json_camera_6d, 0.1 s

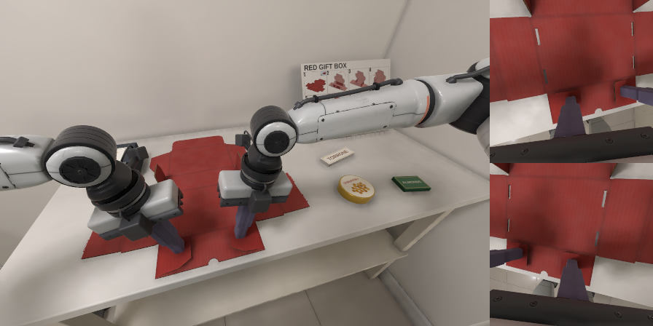R -11 157 424, -20 79 58, 95 1 32, 0. L -145 178 397, 20 73 66, 95 -32 6, 0. Base. Head -16 39. Camera 411, 0 -78 -63
{"right": {"position": [-0.011, 0.157, 0.424], "rotation": [-0.248, -0.611, 0.752, 0.948, 0.008, 0.318], "gripper": 0.000}, "left": {"position": [-0.145, 0.178, 0.397], "rotation": [-0.253, -0.611, 0.750, 0.946, -0.317, 0.062], "gripper": 0.000}, "base": [0.000, 0.000, 0.000], "head": [-0.281, 0.680]}

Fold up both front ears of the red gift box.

{"right": {"position": [-0.002, 0.144, 0.416], "rotation": [-0.249, -0.610, 0.752, 0.948, 0.007, 0.319], "gripper": 0.000}, "left": {"position": [-0.154, 0.169, 0.387], "rotation": [-0.254, -0.610, 0.750, 0.946, -0.317, 0.062], "gripper": 0.000}, "base": [0.000, 0.000, 0.000], "head": [-0.281, 0.680]}
